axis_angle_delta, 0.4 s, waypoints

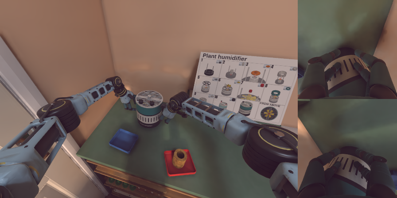R 636 71 899, 36 30 -88, -93 13 -34, 32, tips 19 -24 131, 19 24 131, -19 24 131, -19 -24 131. L 667 273 899, 26 -39 -88, 93 -15 34, 32, tips 18 24 131, 19 -24 131, -19 -24 131, -19 24 131. Base. Head 16 39. Camera 138 26 1423, 75 22 -63, 28 -96 0

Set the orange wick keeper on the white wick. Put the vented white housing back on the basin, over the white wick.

right position: -0.4 -1.3 0.2; rotation: 0.93 -0.18 -0.32 0.9; index: 0.0 0.0 0.0; middle: 0.0 -0.5 -0.1; ring: 0.0 0.5 -0.1
left position: 0.3 1.1 0.1; rotation: -0.97 0.16 0.20 0.9; gripper: 3.3; thumb: 0.0 0.0 0.0; index: 0.0 -0.1 0.0; middle: 0.0 0.2 0.0; ring: 0.0 -0.3 -0.1
base: 0.0 0.0 0.0
